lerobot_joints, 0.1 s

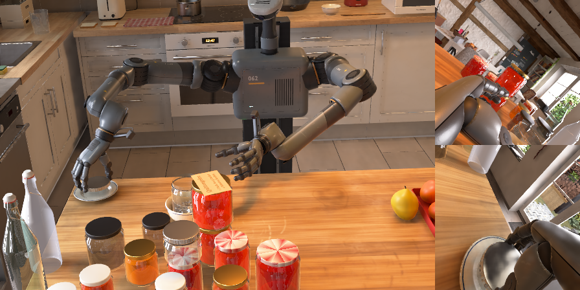R joints 51 97 -53 74 -105 62 -133, 576 -587 44, -1 0 -100, 67 -75 0, 77, tips 16 2 124, 28 95 125, 6 96 125, -17 92 121. L joints 94 35 -104 87 -19 -43 -149, 673 -172 149, 39 -91 -13, -92 -37 -10, 96, tips 16 13 122, 29 -106 124, 6 -107 125, -18 -107 121. Torso joints 565. Camera 2185 -159 910, -91 -2 -42, 0 100 -4
{"right_j1.pos": 50.7, "right_j2.pos": 96.9, "right_j3.pos": -52.8, "right_j4.pos": 74.4, "right_j5.pos": -105.1, "right_j6.pos": 62.2, "right_j7.pos": -133.0, "right_grip.pos": 80, "right_thumb_x.pos": 16.1, "right_thumb_y.pos": 2.0, "right_thumb_z.pos": 124.4, "right_index_x.pos": 28.0, "right_index_y.pos": 94.9, "right_index_z.pos": 125.1, "right_middle_x.pos": 5.6, "right_middle_y.pos": 96.0, "right_middle_z.pos": 124.9, "right_ring_x.pos": -16.6, "right_ring_y.pos": 91.6, "right_ring_z.pos": 121.2, "left_j1.pos": 93.9, "left_j2.pos": 34.6, "left_j3.pos": -103.9, "left_j4.pos": 87.5, "left_j5.pos": -19.2, "left_j6.pos": -43.4, "left_j7.pos": -148.6, "left_grip.pos": 100, "left_thumb_x.pos": 16.5, "left_thumb_y.pos": 12.8, "left_thumb_z.pos": 121.9, "left_index_x.pos": 29.0, "left_index_y.pos": -105.6, "left_index_z.pos": 123.6, "left_middle_x.pos": 5.6, "left_middle_y.pos": -106.7, "left_middle_z.pos": 124.9, "left_ring_x.pos": -18.0, "left_ring_y.pos": -106.6, "left_ring_z.pos": 121.0, "t1.pos": 564.9}

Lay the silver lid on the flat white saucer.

{"right_j1.pos": 50.7, "right_j2.pos": 96.9, "right_j3.pos": -52.8, "right_j4.pos": 74.5, "right_j5.pos": -105.1, "right_j6.pos": 62.2, "right_j7.pos": -133.0, "right_grip.pos": 65, "right_thumb_x.pos": 20.3, "right_thumb_y.pos": 39.1, "right_thumb_z.pos": 121.3, "right_index_x.pos": 26.0, "right_index_y.pos": 71.0, "right_index_z.pos": 125.2, "right_middle_x.pos": 5.6, "right_middle_y.pos": 84.2, "right_middle_z.pos": 123.7, "right_ring_x.pos": -16.8, "right_ring_y.pos": 91.4, "right_ring_z.pos": 121.2, "left_j1.pos": 94.0, "left_j2.pos": 35.2, "left_j3.pos": -103.8, "left_j4.pos": 88.2, "left_j5.pos": -19.4, "left_j6.pos": -43.3, "left_j7.pos": -148.6, "left_grip.pos": 100, "left_thumb_x.pos": 16.5, "left_thumb_y.pos": 12.9, "left_thumb_z.pos": 122.0, "left_index_x.pos": 29.2, "left_index_y.pos": -105.7, "left_index_z.pos": 123.8, "left_middle_x.pos": 5.6, "left_middle_y.pos": -106.9, "left_middle_z.pos": 124.9, "left_ring_x.pos": -18.5, "left_ring_y.pos": -107.1, "left_ring_z.pos": 121.2, "t1.pos": 564.9}
